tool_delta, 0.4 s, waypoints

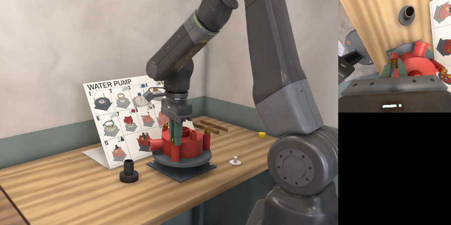R 24 357 928, 0 100 0, -47 0 88, 17. Base. Camera 484, 0 28 96, 100 -1 0

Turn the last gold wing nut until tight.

R499500500500500503537 B500500500
